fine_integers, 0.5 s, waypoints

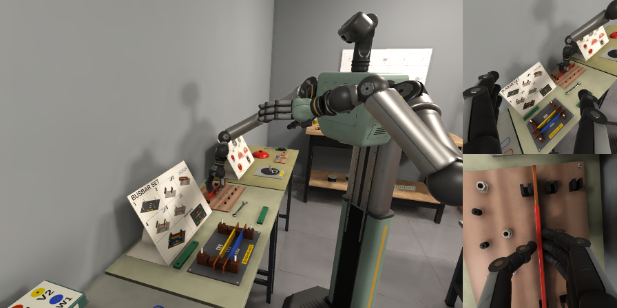R 499 -499 879, 27 14 -95, 72 -69 10, 7, tips 0 -14 145, 23 12 146, 0 11 147, -23 11 147. L 434 46 1381, 37 -85 -37, -88 -21 -42, 126, tips 0 76 145, 23 -74 147, 0 -74 147, -23 -74 147. Base. Camera 906 837 1548, -34 -89 -31, -93 36 1
49868,-49887,87865,-28285,-12372,-4766,729,0,-1387,14467,2303,1222,14624,0,1111,14700,-2303,1071,14682,43382,4611,138102,16033,-16908,14818,12610,0,7575,14486,2303,-7407,14654,0,-7407,14654,-2303,-7407,14654,0,0,0

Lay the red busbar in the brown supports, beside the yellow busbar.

49844,-49868,87860,-28281,-12372,-4764,0,0,147,13807,2303,383,14360,0,66,14331,-2303,80,14350,43370,4595,138109,16024,-16893,14830,12610,0,7576,14485,2303,-7410,14652,0,-7410,14652,-2303,-7410,14652,-1,1,-2
